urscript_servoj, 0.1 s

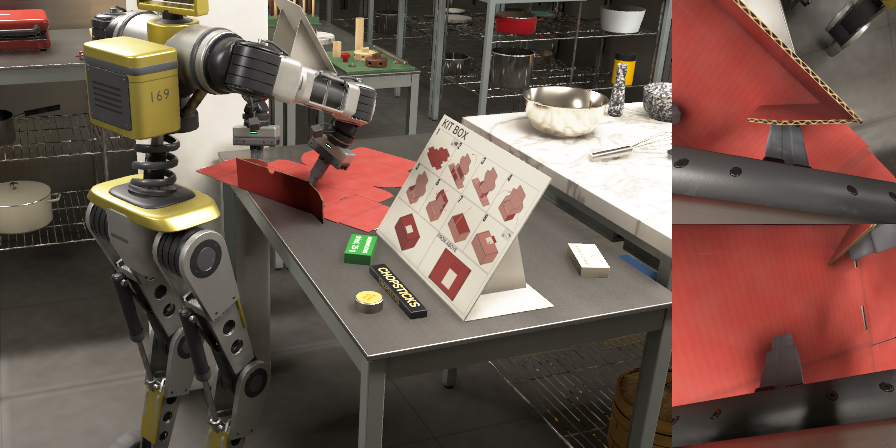R joints 68 6 -94 47 -71 74 -151, 461 13 817, -35 35 -87, -2 92 39, 0. L joints 86 35 -119 103 -89 55 -85, 370 116 834, -14 -15 -98, -50 86 -7, 0. Torso joints 453. Base. Camera -1051 -1400 1583, 69 61 -39, 67 -74 2
servoj([1.1895, 0.1048, -1.6373, 0.8181, -1.2370, 1.2974, -2.6413]) # right
rq_move(255) # right
servoj([1.5048, 0.6132, -2.0722, 1.8003, -1.5477, 0.9683, -1.4823]) # left
rq_move(255) # left
set_torso([0.453])
set_base([0.000, 0.000, 0.0000])

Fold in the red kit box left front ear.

servoj([1.1712, 0.0915, -1.6475, 0.7925, -1.2453, 1.2896, -2.6509]) # right
servoj([1.4819, 0.5526, -2.0501, 1.7707, -1.4748, 1.0161, -1.5696]) # left
rq_move(254) # left
set_base([0.000, 0.000, -0.0001])
